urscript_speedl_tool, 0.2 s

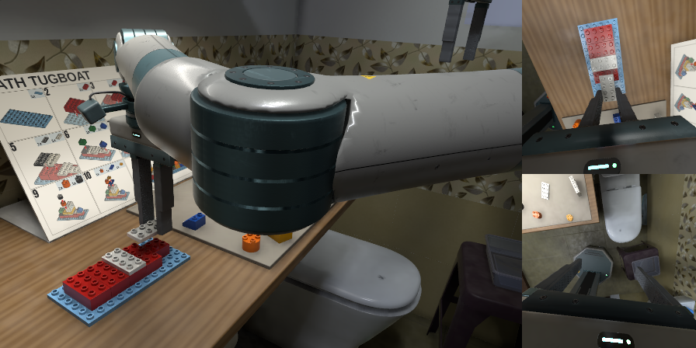R 470 62 955, 0 100 0, 73 0 68, 128. L -156 318 555, 0 100 0, -83 0 56, 31. Camera 385, 2 38 93, 100 -5 0

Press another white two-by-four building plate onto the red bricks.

speedl(in_tool([0.000, 0.000, 0.000, 0.00, 0.00, 0.00]), a=5) # right
rq_move(0) # right
speedl(in_tool([0.011, -0.004, 0.041, 0.01, 0.01, -0.01]), a=5) # left
rq_move(255) # left
